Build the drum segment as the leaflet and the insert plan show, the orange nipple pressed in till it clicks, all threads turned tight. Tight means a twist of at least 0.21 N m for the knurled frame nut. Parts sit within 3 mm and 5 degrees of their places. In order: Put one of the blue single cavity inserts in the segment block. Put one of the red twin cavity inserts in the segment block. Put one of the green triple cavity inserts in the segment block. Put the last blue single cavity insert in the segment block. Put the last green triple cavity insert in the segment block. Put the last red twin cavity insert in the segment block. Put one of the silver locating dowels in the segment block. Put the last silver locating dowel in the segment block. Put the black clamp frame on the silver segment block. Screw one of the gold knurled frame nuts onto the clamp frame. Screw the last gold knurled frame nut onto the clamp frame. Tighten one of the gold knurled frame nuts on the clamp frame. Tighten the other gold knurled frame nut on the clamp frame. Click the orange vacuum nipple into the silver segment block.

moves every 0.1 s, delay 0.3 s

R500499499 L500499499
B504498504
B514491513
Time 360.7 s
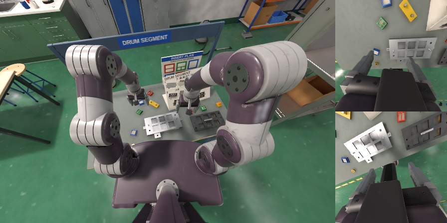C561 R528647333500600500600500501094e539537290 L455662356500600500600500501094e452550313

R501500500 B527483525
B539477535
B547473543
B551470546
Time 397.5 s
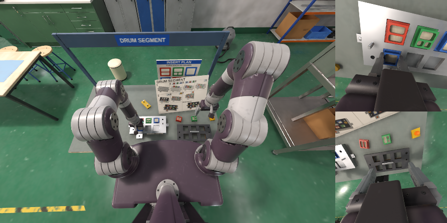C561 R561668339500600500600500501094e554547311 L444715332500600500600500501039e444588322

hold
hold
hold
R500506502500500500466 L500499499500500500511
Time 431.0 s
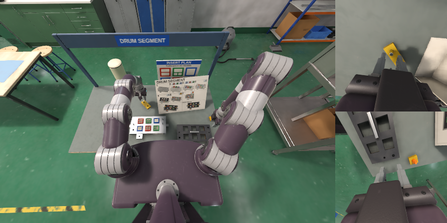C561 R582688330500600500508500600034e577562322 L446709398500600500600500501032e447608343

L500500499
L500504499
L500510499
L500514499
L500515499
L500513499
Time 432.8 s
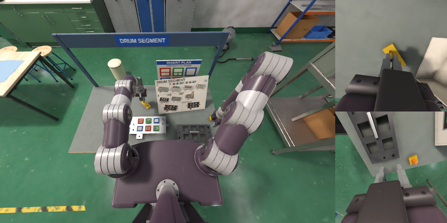C561 R582688330500600500508500600034e577562322 L446706397500600501600500500010e447604342

L488495443
L487499438
L487499437
L487499437
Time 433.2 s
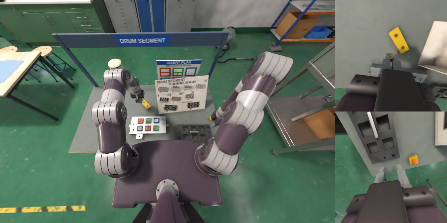C561 R582688330500600500508500600034e577562322 L442700380500600502600500500010e445586337

L488500437
L488500437
L487500439
L488503444
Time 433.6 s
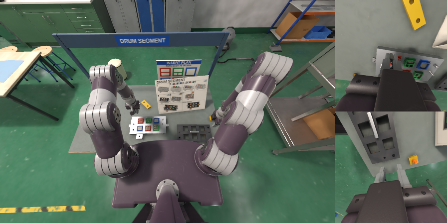C561 R582688330500600500508500600034e577562322 L437700354500600501600500500010e440577329

L490507452
L494515468
L497522484e490521508
L499521494
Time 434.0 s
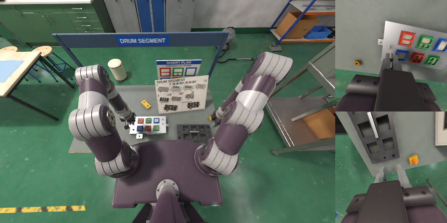C561 R582688330500600500508500600034e577562322 L432701332500600501600500500010e433574324

L499515498
L500507498
hold
hold
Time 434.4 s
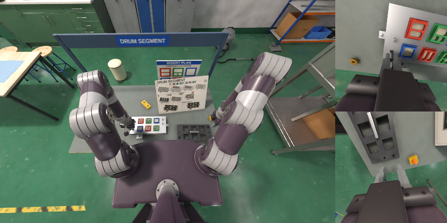C561 R582689330500600500508500600034e577563322 L431710328500600500600500500010e431582326

hold
hold
hold
L499500500
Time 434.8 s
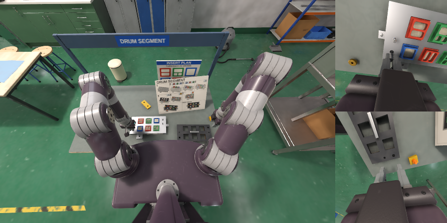C561 R582689330500600500508500600034e577563323 L431710328500600500600500500010e431583327

L499500500
hold
hold
hold
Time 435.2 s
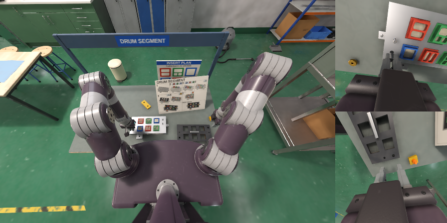C561 R582689330500600500508500600034e577563322 L431710328500600500600500500010e431583327

L501500501
L501500502
L501501503
L501501502
L500502501
L500503500
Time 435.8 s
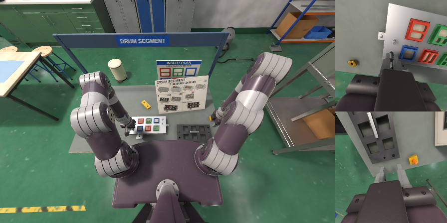C561 R582689330500600500508500600034e577563322 L431711329500600500600500501010e431583327

L500503500
L500503500
L499504500
L499504500
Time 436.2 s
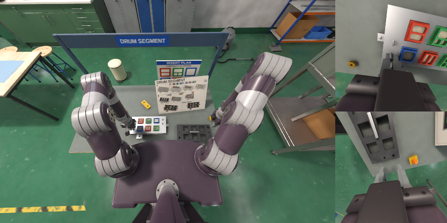C561 R582689330500600500508500600034e577563323 L431712330500600500600500501010e431585328

L500503500
L500503500
L500504500
L500504500
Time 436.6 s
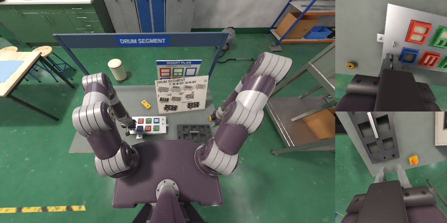C561 R582689330500600500508500600034e577563323 L431714330500600500600500501010e431586328

L500503500
L500499499
hold
hold
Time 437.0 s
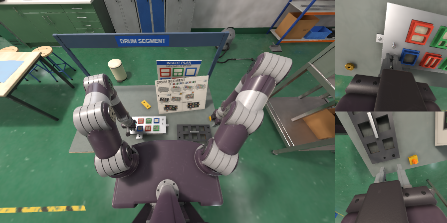C561 R582689330500600500508500600034e577563323 L431715330500600500600500500010e431588329

hold
hold
hold
R495502499 L500500500500500499512
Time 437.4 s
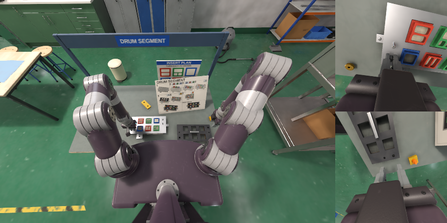C561 R582689330500600500508500600034e577563322 L432715330500600500600500501010e431588328

R491504498
R493504497e497503504 Le498500506
R497501497 Le496500511
Re499500500 Le496500514
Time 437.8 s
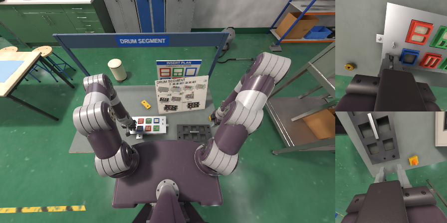C561 R580690330499600500508500600034e576564324 L431715330500600500600500500022e431588329

Re499500500 Le496501513
Re498501495 Le496502512
Re497501496 Le497501511
Re497501496
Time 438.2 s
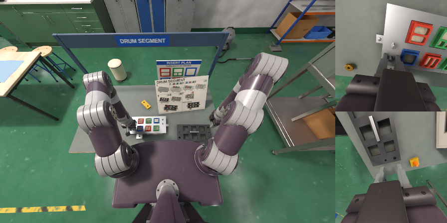C561 R580690329500600500508500600034e576564323 L431715330500600500600500501022e429588333

Re497501496 Le498501508
R499500499 L500499498
R489507497500499500500e499501502 L500493498e499494504
R475515493500498500500e483515509 L499485499e501486501
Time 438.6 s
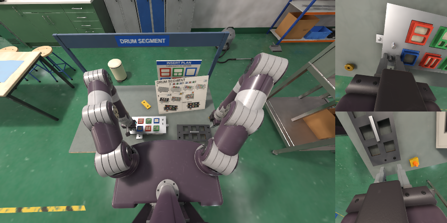C561 R580690329500600500508500600034e576564323 L431715330501600500600499501022e428588336

R462523489500498500500 L492481504e497481496
R456527487500498500500 L483482510e492481491
R459524489500498500500 L474485517
R467519491500498500500 L468487522
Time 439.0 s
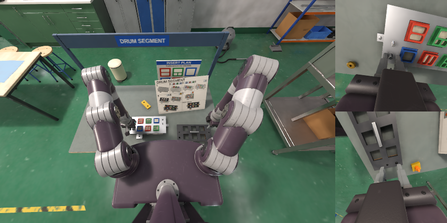C561 R568698327500600500505500600034e570570328 L429709331500600500600500501022e427583336

R475515492 L464488524
R481512493501499501500 L460487527
R487508495 L459486529
R494503498 L468489523
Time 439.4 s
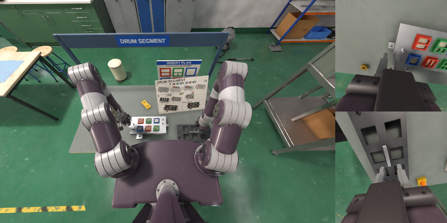C561 R557705324501600500503500600034e558580335 L419705339500600500600500500022e421578331

L479493513
L491496506
L498498501
hold
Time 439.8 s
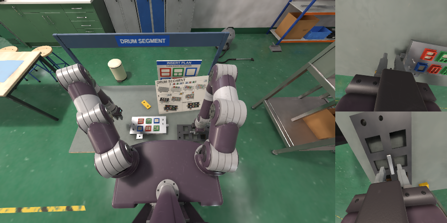C561 R553707323500600500503500600034e555582337 L405701349501600500600499501022e415577328

hold
hold
hold
R500499500 L502499498
hold
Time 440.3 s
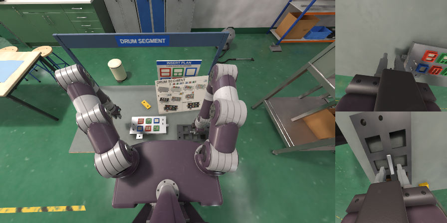C561 R553707323500600500503500600034e555582337 L404700350501600500600499501022e415577328

R501499500
hold
hold
R500500499
R499504498500499500500
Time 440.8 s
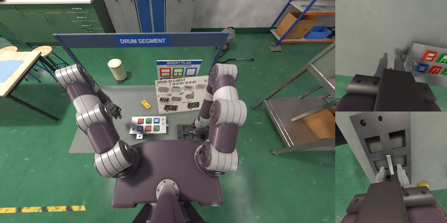C561 R553707323500600500503500600034e555582337 L405700349501600500600499501022e415577328

R498509497
R499513498
R500515498
R500513499
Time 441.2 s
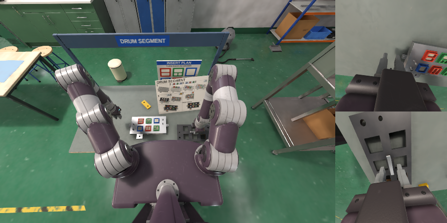C561 R553709323500600500502500600034e554584337 L405700349501600500600499501022e415577328

R500510499500500500466
hold
R501501499
hold
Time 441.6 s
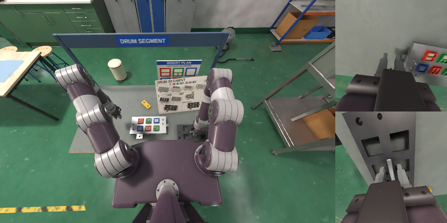C561 R552715323500600500502500600016e554590339 L405700349501600500600499501022e415577328

R501498499
R501491499
R500482500
R496468500
R490459500
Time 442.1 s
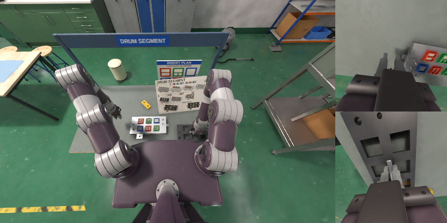C561 R553714323500600500502500600012e554590339 L405700349501600500600499501022e415577328

R475466503
R460481506500499500500
R447493509
R440496511
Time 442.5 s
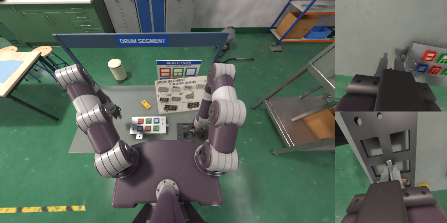C561 R547701324500600500502500600012e547576334 L404700349501600500600499501022e415577328

R438497510
R438497510501498501500
R438497510
R438497510500498501500
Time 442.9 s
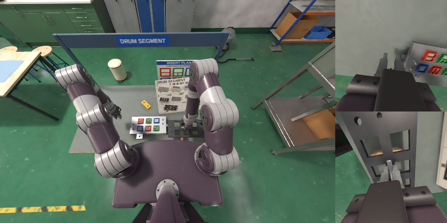C561 R528700327501600500502500600012e523574330 L405700349501600500600499501022e415577328

R438497510
R437497511
R437497511
R438497510501498501500
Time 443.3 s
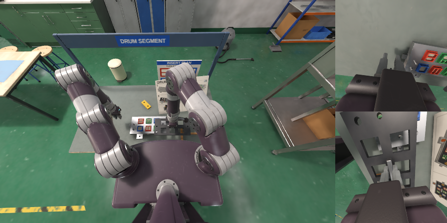C561 R503701332501600499501501600012e506575323 L405700349501600500600499501022e415577328

R439497510
R440497510
R452498507
R466500505
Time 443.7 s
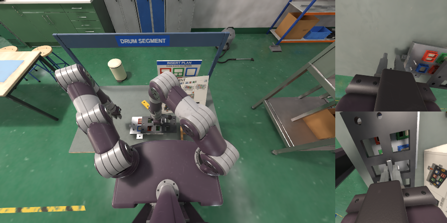C561 R474701338502600499499501600012e494581317 L405700349501600500600499501022e416577328

R482503503501499502500
R494504501
hold
R501498499
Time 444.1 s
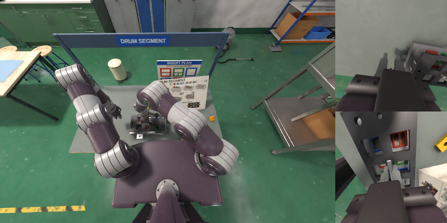C561 R460702340501600500499500600012e488587315 L405701349501600500600499501022e416577328

hold
hold
R502497499
R503498500
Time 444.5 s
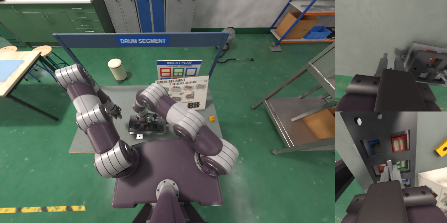C561 R459703341500600500498500600012e488589315 L405700349501600500600499501022e416577328

R504498500
R504498500
R504498499500501500500
R504498499
R505498500
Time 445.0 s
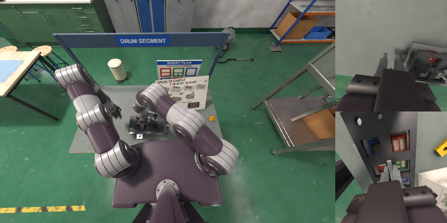C561 R460704341500600500498500600012e488589315 L405700349501600500600499501022e416577328

R504497500
R503498500
R502499499
R502501499
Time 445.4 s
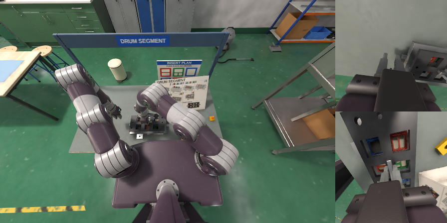C561 R461705341500600500499500600012e489589316 L405700349501600500600499501022e416577328

R501501499
R501500499
R501500499
R501501498
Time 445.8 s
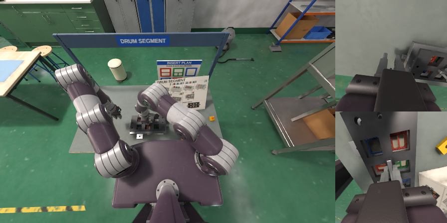C561 R461706341500600500499500600012e488590316 L405700349501600500600499501022e416577328

R501501498
R501500499
R501500499
R501501499
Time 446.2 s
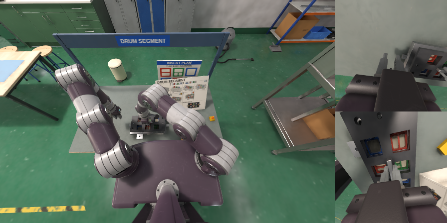C561 R461708341500600500499500600012e488592316 L405700349501600500600499501022e416577328

R501501499
R501501499
R501503499
R501497499
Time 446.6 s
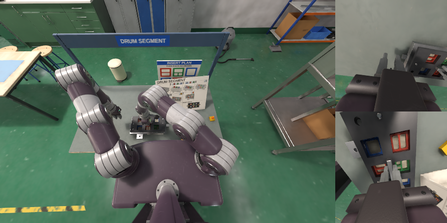C561 R461709341500600500499500600012e488593317 L405700349501600500600499501022e416577328

hold
hold
hold
hold
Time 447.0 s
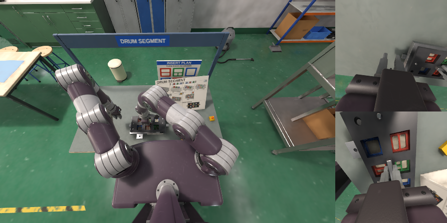C561 R461709342500600500499500600012e488593317 L405701349501600500600499501022e416577328

hold
hold
hold
R500498500
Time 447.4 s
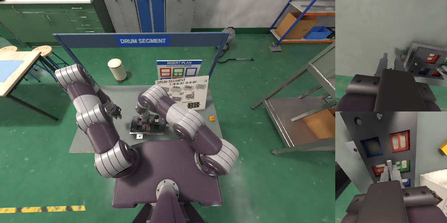C561 R461709341500600500499500600012e488593317 L405700349501600500600499501022e416577328

R499499501
hold
R498500499
R498500498
R498500496
R499499495
